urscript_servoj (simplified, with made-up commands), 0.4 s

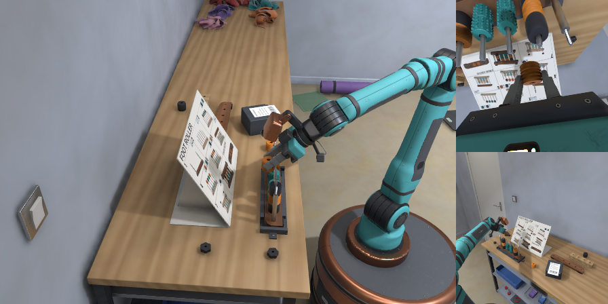R joints -55 -16 113 -34 50 52, 455 400 1050, 68 22 -70, -31 95 0, 38. Base. Camera 178 1403 1824, 31 -75 -58, -93 -38 0
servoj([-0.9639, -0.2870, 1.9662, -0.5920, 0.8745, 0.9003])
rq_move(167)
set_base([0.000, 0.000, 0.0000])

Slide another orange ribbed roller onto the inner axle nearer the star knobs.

servoj([-0.9470, -0.3500, 2.0304, -0.5793, 0.8706, 0.8813])
rq_move(190)
